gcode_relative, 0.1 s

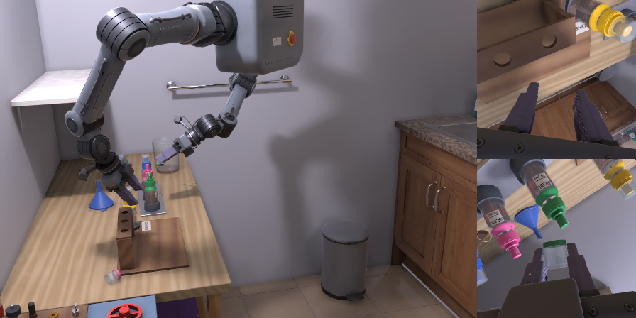R 306 183 182, 57 65 -50, -55 75 36, 29. L 164 458 176, -9 -54 -84, 36 -81 47, 46. Base. Camera -843 1400 717, 53 -79 -31, -84 -55 -3

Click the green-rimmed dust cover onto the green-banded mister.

T1 G91 G1 X3.3 Y12.9 Z0.7 A-4.8 B-3.0 C2.6 S0.0
T2 G91 G1 X-10.7 Y21.8 Z-4.9 A4.4 B2.3 C7.0 S46.4
